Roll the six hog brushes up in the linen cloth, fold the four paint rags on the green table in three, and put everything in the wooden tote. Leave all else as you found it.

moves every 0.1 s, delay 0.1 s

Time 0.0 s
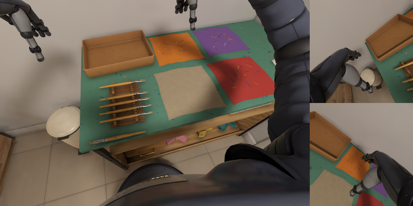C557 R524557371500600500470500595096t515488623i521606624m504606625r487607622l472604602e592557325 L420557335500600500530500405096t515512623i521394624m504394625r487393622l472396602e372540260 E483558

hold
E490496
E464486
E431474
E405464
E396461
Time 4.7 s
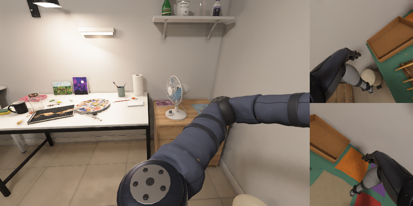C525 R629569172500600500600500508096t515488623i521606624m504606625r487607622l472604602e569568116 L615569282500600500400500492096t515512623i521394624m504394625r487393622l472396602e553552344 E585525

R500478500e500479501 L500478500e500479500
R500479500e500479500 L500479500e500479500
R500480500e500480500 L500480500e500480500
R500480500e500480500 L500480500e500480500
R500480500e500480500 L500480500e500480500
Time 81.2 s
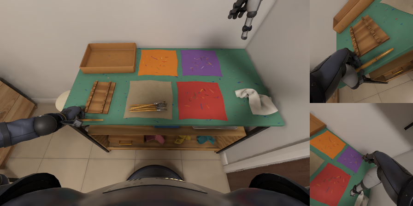C558 R563557358500600500500500600096t515488623i521606624m504606625r487607622l472604602e615556294 L407658320500600500501500400002t517466607i518442608m506456574r490460566l479461560e361562248 E500558

Lt501496498
Li500503499m500500497r500500497
Lt500497499i500504499m500500497r500500497l501500497
Lm500500497
L499500500m500500497r500500497
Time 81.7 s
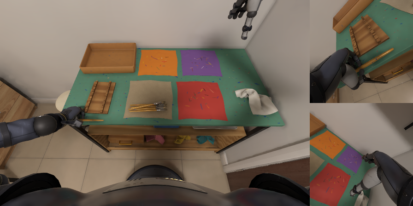C558 R563557358500600500500500600096t515488623i521606624m504606625r487607622l472604602e615556294 L406658320500600500501500400001t518465606i518443607m506456570r490460562l479461556e361562248 E500558

L499497500m500500497l500499498
L500493500
L500491501m500500497r500499498
L500490502
L501490502m500499498l500499499
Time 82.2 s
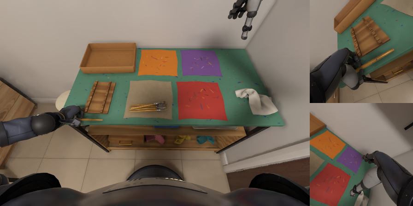C558 R563557358500600500500500600096t515488623i521606624m504606625r487607622l472604602e615556294 L406655320500600500501500400001t517466606i518443608m506456565r490460559l479460553e361561247 E500558

L501492501
L500495500r499499499
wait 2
L500500500
L500499500
L502494502
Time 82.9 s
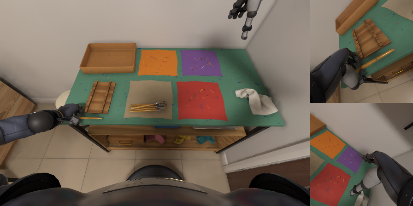C558 R563557358500600500500500600096t515488623i521606624m504606625r487607622l472604602e615556294 L406652321500600500501500400001t517466606i518443608m506455564r490459558l479459552e361559246 E500558

L505488505
L510485507
L514484509
L519488510
L523492510500499500500
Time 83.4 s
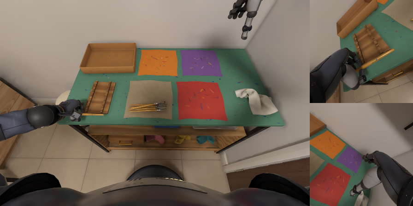C558 R563557358500600500500500600096t515488623i521606624m504606625r487607622l472604602e615556294 L411646324500600500501500400001t517466606i518443608m506455564r490459558l479459552e361559248 E500558

L525495509
L526496508500499500500
L526497507
L526498506500499501500
L526498506e510513523
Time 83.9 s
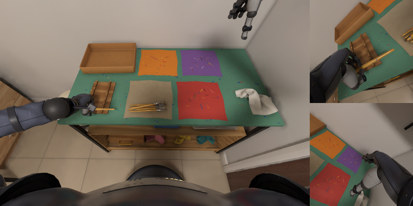C558 R563557358500600500500500600096t515488623i521606624m504606625r487607622l472604602e615556294 L423643328500600500503500400001t517466606i518443608m506455564r490459558l479459552e364567257 E500558

L527498506500499500500e511512523
L527499506500499500500e512514522
L526500505500498500500e514516521
L526500505e515515521
L527500504500499500500e516514521
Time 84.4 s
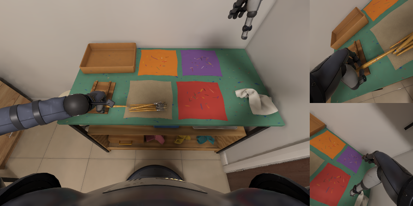C558 R563557358500600500500500600096t515488623i521606624m504606625r487607622l472604602e615556294 L439642332500600500505500400001t517466606i518443608m506455564r490459558l479459552e370575269 E500558

L527500504500498500500
L526500504
L526500504500499500500
L527501504500498500500
L527501504500498500500i501504497r500499499
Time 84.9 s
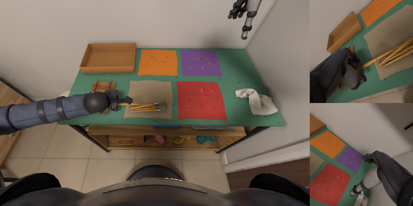C558 R563557358500600500500500600096t515488623i521606624m504606625r487607622l472604602e615556294 L453642334500600500508500400001t517466606i518443608m506455564r490459558l479459552e380583280 E500558

L527501504500498500500e522510519
L527501503
L526501503500498500500
L526501503
L527501503500499500500
